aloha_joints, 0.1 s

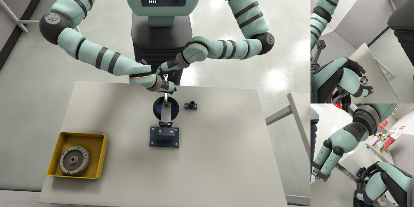R joints 86 44 -88 98 120 -46 -12, 431 7 107, -14 2 -99, 8 100 0, 3, tips 15 27 91, 16 47 92, 5 38 53. L joints 51 44 -57 125 82 -68 18, 345 4 103, 1 -10 -100, -13 99 -10, 37, tips 13 -15 105, 18 -64 105, 3 -64 105. Torso joints 256. Base. Camera 779 -53 720, -43 2 -90, 2 100 1
[0.896, 0.766, -0.990, 2.185, 1.426, -1.192, 0.316, 0.46, 0.013, -0.015, 0.105, 0.018, -0.064, 0.105, 0.003, -0.064, 0.105, 1.497, 0.762, -1.529, 1.707, 2.100, -0.799, -0.204, 0.04, 0.015, 0.027, 0.091, 0.016, 0.047, 0.092, 0.005, 0.038, 0.053, 0.256, 0.000, 0.000, 0.000]

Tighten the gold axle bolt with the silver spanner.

[0.895, 0.769, -0.989, 2.187, 1.426, -1.191, 0.315, 0.46, 0.013, -0.014, 0.105, 0.018, -0.064, 0.105, 0.003, -0.064, 0.105, 1.498, 0.762, -1.529, 1.708, 2.100, -0.799, -0.204, 0.00, 0.016, 0.033, 0.088, 0.017, 0.043, 0.090, 0.005, 0.038, 0.053, 0.256, 0.000, 0.000, 0.000]
